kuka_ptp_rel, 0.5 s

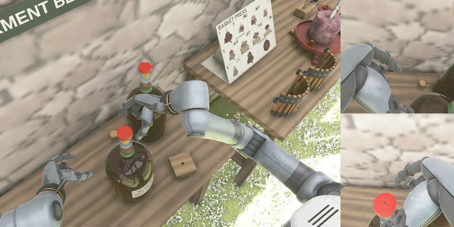R joints 71 14 -27 102 43 -100 83, 564 120 413, -4 58 -81, 100 -2 -7, 48, tips 16 5 123, 28 93 125, 6 44 71, -13 41 62. L joints 16 78 9 99 -86 66 -127, 565 298 337, 17 -71 -69, -93 -35 14, 41, tips 16 -7 124, 27 -85 125, 6 -44 75, -13 -40 67. Torso joints 516. Camera 159 298 1104, 45 -35 -82, -55 -83 5

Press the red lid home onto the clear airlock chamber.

R: PTP_REL {A1 -0.44, A2 7.48, A3 7.84, A4 -3.62, A5 6.83, A6 -0.69, A7 -9.31}
R: GRIP(45.7)
R: SET_index({index_x -0.3, index_y -3.8, index_z -0.2})
R: SET_middle({middle_x 0.0, middle_y -0.4, middle_z 1.5})
R: SET_ring({ring_x 0.1, ring_y -0.2, ring_z 1.2})
L: PTP_REL {A1 -0.10, A2 -0.05, A3 0.05, A4 -0.02, A5 0.00, A6 -0.03, A7 -0.07}
L: GRIP(40.4)
